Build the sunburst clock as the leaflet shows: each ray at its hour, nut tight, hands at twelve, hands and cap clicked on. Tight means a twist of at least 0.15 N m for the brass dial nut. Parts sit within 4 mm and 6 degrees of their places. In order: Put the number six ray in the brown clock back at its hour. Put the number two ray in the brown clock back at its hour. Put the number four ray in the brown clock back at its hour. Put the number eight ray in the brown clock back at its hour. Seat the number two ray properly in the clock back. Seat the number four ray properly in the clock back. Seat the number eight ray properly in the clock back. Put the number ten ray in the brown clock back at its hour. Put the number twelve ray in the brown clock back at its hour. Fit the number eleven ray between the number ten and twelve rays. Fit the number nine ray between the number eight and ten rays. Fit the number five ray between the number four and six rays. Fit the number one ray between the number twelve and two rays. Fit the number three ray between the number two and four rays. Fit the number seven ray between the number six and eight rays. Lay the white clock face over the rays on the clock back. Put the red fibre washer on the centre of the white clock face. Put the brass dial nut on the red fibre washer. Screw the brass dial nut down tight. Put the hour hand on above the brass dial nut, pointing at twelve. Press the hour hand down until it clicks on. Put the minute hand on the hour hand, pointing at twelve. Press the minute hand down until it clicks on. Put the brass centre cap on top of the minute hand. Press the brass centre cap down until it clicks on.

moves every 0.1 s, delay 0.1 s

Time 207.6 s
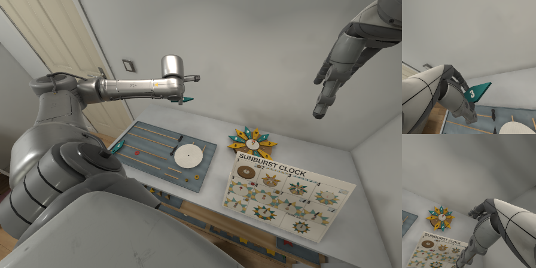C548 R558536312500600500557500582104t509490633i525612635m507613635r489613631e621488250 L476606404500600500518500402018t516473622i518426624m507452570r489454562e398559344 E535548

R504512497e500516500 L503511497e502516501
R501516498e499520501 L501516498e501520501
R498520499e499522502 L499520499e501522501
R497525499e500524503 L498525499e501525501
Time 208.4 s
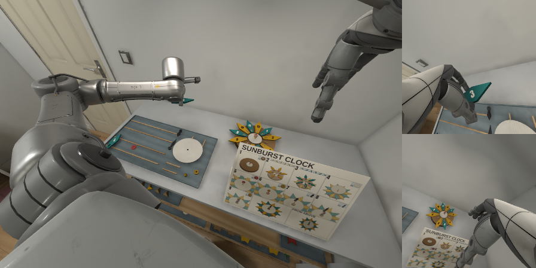C548 R558538312500600500557500582104t509490633i525612635m507613635r489613631e621488251 L476608404500600500518500402018t516473622i518426624m507452570r489454562e397559344 E535548

R500519498e500521501 L500518498e502522501
R500518499e500521501 L500518498e501521501
R500519499e500522501 L500519498e502521501
R500521498e500523501 L500520499e502523501
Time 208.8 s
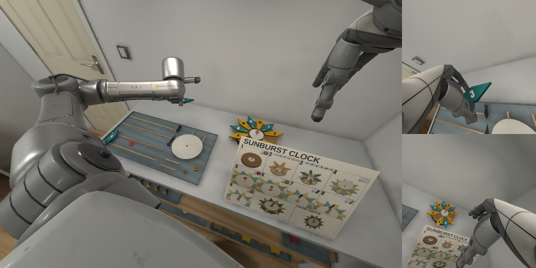C548 R558538312500600500557500582104t509490633i525612635m507613635r489613631e621488251 L476608404500600500518500402018t516473622i518426624m507452570r489454562e397559345 E535548

R501522497e501524501 L500521499e502524501
R501520498e501523501 L500520498e502523501
R500520498e500522501 L500519498e502523501
R500520498e500522501 L500519498e502523501
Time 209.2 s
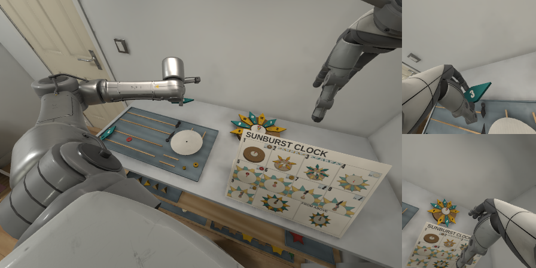C548 R558538312500600500557500582104t509490633i525612635m507613635r489613631e621488251 L476608404500600500518500402018t516473622i518426624m507452570r489454562e397559345 E535548

R500520498e500522501 L500520499e502523501
R500520498e500522501 L500520499e502523501
R500520498e500522501 L501519498e502522501
R500519498e500522501 L501518498e502522501
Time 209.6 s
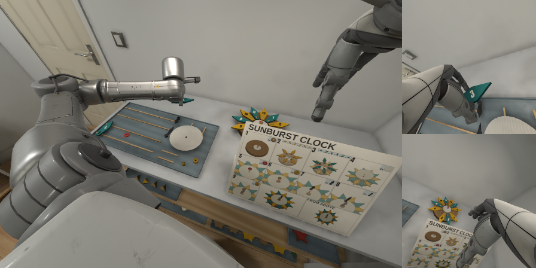C548 R558538312500600500557500582104t509490633i525612635m507613635r489613631e621488251 L476608405500600500518500402018t516473622i518426624m507452570r489454562e397559345 E535548

R501520498e500523501 L500519498e501522501
R501519498e500522501 L500518499e501522501
R500515498e500520500 L500514499e501519501
R500509498e499514500 L500509498e501514501
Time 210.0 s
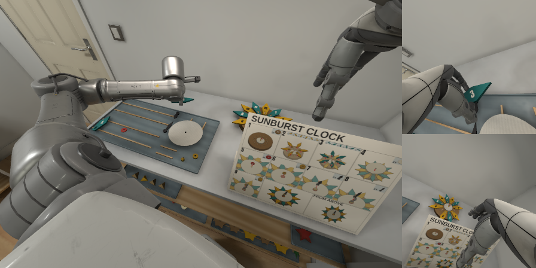C548 R558537312500600500557500582104t509490633i525612635m507613635r489613631e621488251 L476607405500600500518500402018t516473622i518426624m507452570r489454562e397559345 E535548

R500504498 L500504498
hold
hold
hold
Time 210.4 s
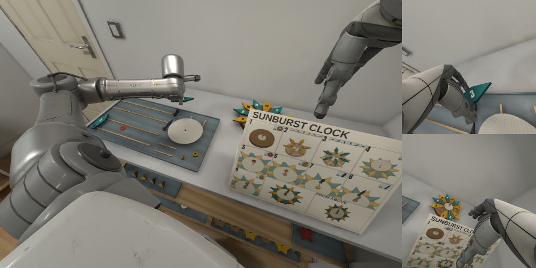C548 R558536312500600500557500582104t509490633i525612635m507613635r489613631e620488251 L476606404500600500518500402018t516473622i518426624m507452570r489454562e397559345 E535548

hold
L507490497500502500500
L514480496500504500500
L524467495500507499500
L533457493500510499500
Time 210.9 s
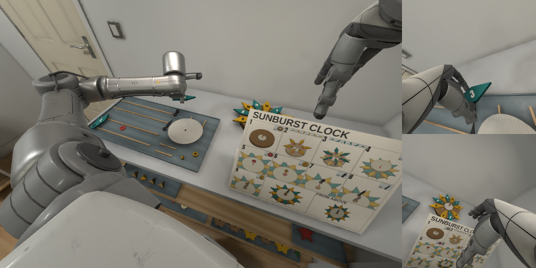C548 R558536312500600500557500582104t509490633i525612635m507613635r489613631e621489251 L479602404500600500515500401018t516473622i518426624m507452570r489454562e399559346 E535548

L537450492500511499500
L539449491500512499500
L539449491500512499500
L540450491500512499500
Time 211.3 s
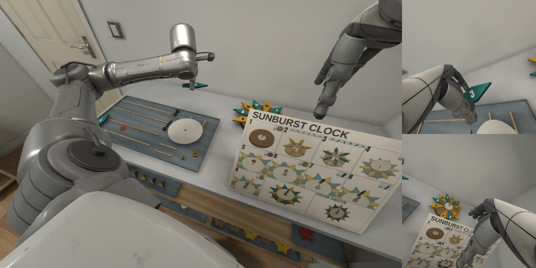C548 R558536312500600500557500582104t509490633i525612635m507613635r489613631e620489251 L494582401501600500499500400018t516473622i518426624m507452570r489454562e409555354 E535548

L542452491500511499500e539486519
L546456491500511499500e538474517
L550462490500511498500e541476515
L554469489500511498500e548488514
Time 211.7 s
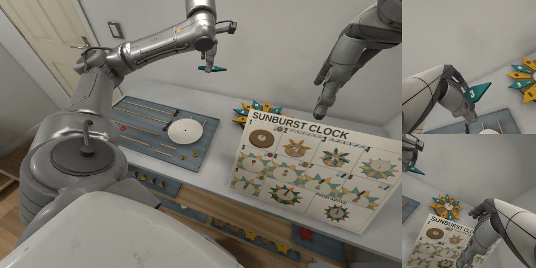C548 R558536312500600500557500582104t509490633i525612635m507613635r489613631e620488251 L513562398502600499481500402018t516473622i518426624m507452570r489454562e426547362 E535548

L559481488500510498500e554495512
L561492488500509498500e555501509
L562501488500507498500e553503506
L561509487500506497500
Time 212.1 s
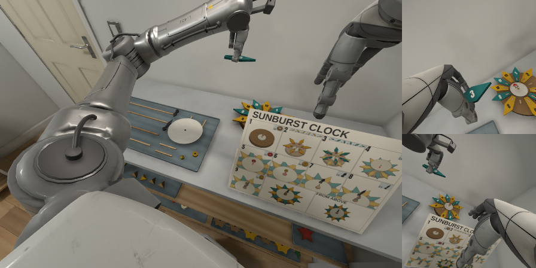C548 R558536312500600500557500582104t509490633i525612635m507613635r489613631e620488251 L538553394504600498467499406018t516473622i518426624m507452570r489454562e448543367 E535548

L560517487500505497500
L558524489500504498500
L555529490500503498500
L553534490
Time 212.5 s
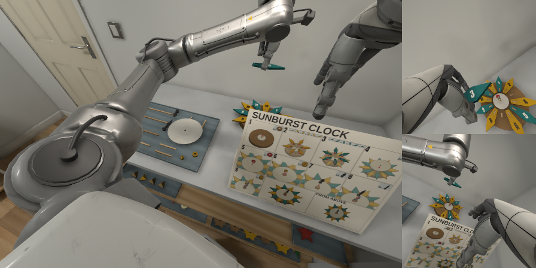C548 R558536312500600500557500582104t509490633i525612635m507613635r489613631e620488251 L564560389505600496459499409018t516473622i518426624m507452570r489454562e470546367 E535548

L549539490501501497500
L545544491501501497500
L540549492
L535553493500500498500
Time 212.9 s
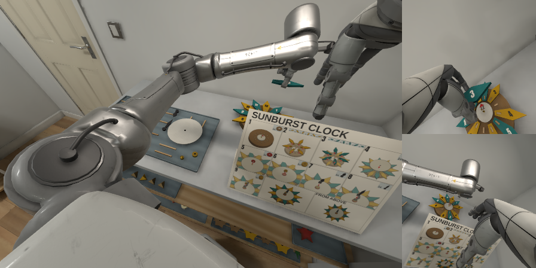C548 R558536312500600500557500582104t509490633i525612635m507613635r489613631e620488251 L586576385507600496457499410018t516473622i518426624m507452570r489454562e487555363 E535548

L528557494
L522560496
L515560497
L509558498500500498500
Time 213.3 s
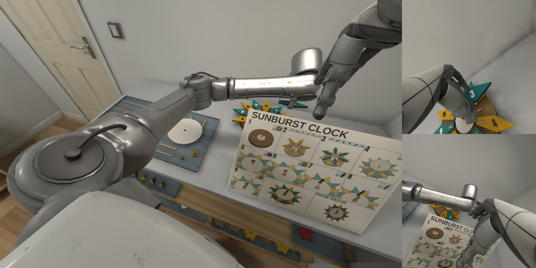C548 R558536312500600500557500582104t509490633i525612635m507613635r489613631e619488251 L600599383508600495456499410018t516473622i518426624m507452570r489454562e497567357 E535548

L503546499
L499533499
L498518499
Le500502500
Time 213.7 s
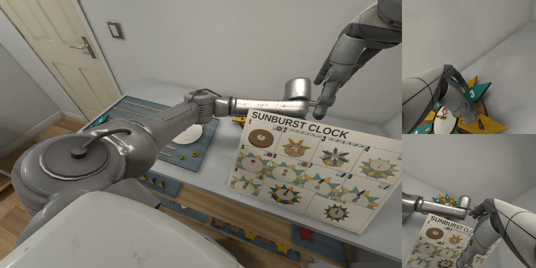C548 R558536312500600500557500582104t509490633i525612635m507613635r489613631e619488251 L603619382509599495456499410018t516473622i518426624m507452570r489454562e498578353 E535548

hold
hold
hold
hold
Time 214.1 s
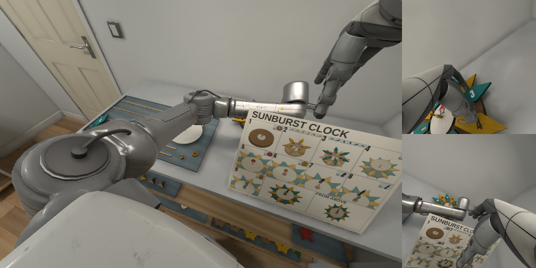C548 R558536312500600500557500582104t509490633i525612635m507613635r489613631e619488251 L603620382509599495456500410018t516473622i518426624m507452570r489454562e498578353 E535548

hold
L499500500
hold
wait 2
L498502499501499498500
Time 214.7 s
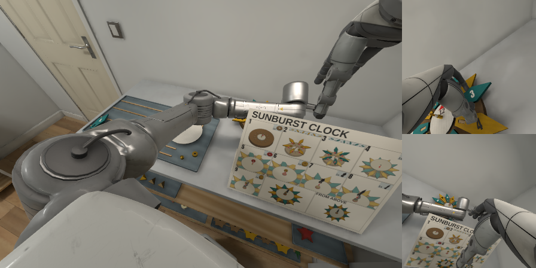C548 R558536312500600500557500582104t509490633i525612635m507613635r489613631e620488251 L603621383509599495456500410018t516473622i518426624m507452570r489454562e498578353 E535548

L497505498502499496500
L497506499
L498507499500500498500
L499508500
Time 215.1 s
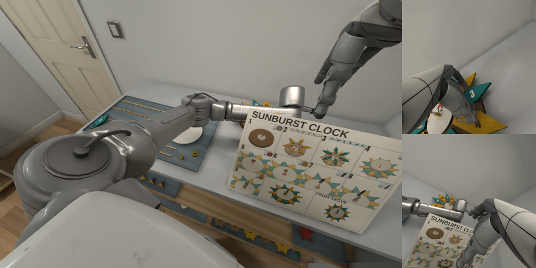C548 R558536312500600500557500582104t509490633i525612635m507613635r489613631e620488251 L602623383513599497457503410018t516473622i518426624m507452570r489454562e496581353 E535548

L500507499
Lt500496500i501506498
hold
L499503499
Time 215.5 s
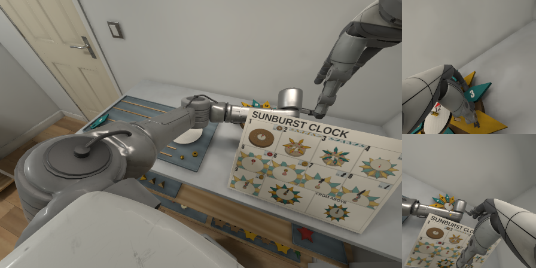C548 R558536312500600500557500582104t509490633i525612635m507613635r489613631e620488251 L603625383514599497457503410018t516472622i518426624m507452570r489454562e495582353 E535548

hold
Lt500497500i500504498
Lt500499500i500501500
Lt500501500i500499500
hold
